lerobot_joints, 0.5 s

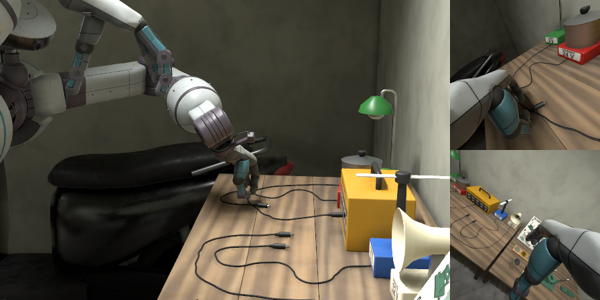R joints 46 92 40 117 -82 101 -151, 494 -486 428, 0 0 -100, 100 0 0, 119, tips 21 -14 152, 30 130 154, 6 130 155. L joints 133 45 -106 115 59 -101 142, 741 217 28, 17 -6 -98, -37 -93 -1, 12, tips 25 -35 133, 26 -81 135, 9 -55 93. Torso joints 290. Base. Camera 659 -1546 558, 1 98 -22, 100 -1 0
{"right_j1.pos": 46.4, "right_j2.pos": 92.1, "right_j3.pos": 39.5, "right_j4.pos": 117.5, "right_j5.pos": -82.1, "right_j6.pos": 100.9, "right_j7.pos": -150.6, "right_grip.pos": 100, "right_thumb_x.pos": 21.3, "right_thumb_y.pos": -13.6, "right_thumb_z.pos": 151.9, "right_index_x.pos": 29.9, "right_index_y.pos": 129.6, "right_index_z.pos": 153.6, "right_middle_x.pos": 5.7, "right_middle_y.pos": 130.3, "right_middle_z.pos": 154.5, "left_j1.pos": 133.1, "left_j2.pos": 44.6, "left_j3.pos": -106.1, "left_j4.pos": 115.1, "left_j5.pos": 59.1, "left_j6.pos": -100.8, "left_j7.pos": 142.1, "left_grip.pos": 10, "left_thumb_x.pos": 24.5, "left_thumb_y.pos": -35.4, "left_thumb_z.pos": 133.1, "left_index_x.pos": 26.0, "left_index_y.pos": -81.2, "left_index_z.pos": 135.1, "left_middle_x.pos": 8.9, "left_middle_y.pos": -54.6, "left_middle_z.pos": 92.8, "t1.pos": 290.0, "forward.pos": 0.0, "left.pos": 0.0, "turn_left.pos": 0.0}

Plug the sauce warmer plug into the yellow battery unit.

{"right_j1.pos": 46.6, "right_j2.pos": 92.5, "right_j3.pos": 39.6, "right_j4.pos": 117.2, "right_j5.pos": -81.8, "right_j6.pos": 100.8, "right_j7.pos": -150.7, "right_grip.pos": 100, "right_thumb_x.pos": 21.2, "right_thumb_y.pos": -13.5, "right_thumb_z.pos": 151.9, "right_index_x.pos": 30.0, "right_index_y.pos": 129.5, "right_index_z.pos": 153.6, "right_middle_x.pos": 5.7, "right_middle_y.pos": 130.2, "right_middle_z.pos": 154.5, "left_j1.pos": 132.0, "left_j2.pos": 40.8, "left_j3.pos": -106.1, "left_j4.pos": 108.0, "left_j5.pos": 58.2, "left_j6.pos": -97.7, "left_j7.pos": 138.3, "left_grip.pos": 10, "left_thumb_x.pos": 24.6, "left_thumb_y.pos": -35.5, "left_thumb_z.pos": 133.1, "left_index_x.pos": 25.9, "left_index_y.pos": -80.9, "left_index_z.pos": 135.1, "left_middle_x.pos": 8.9, "left_middle_y.pos": -54.2, "left_middle_z.pos": 92.4, "t1.pos": 286.8, "forward.pos": 0.0, "left.pos": 0.0, "turn_left.pos": 0.0}
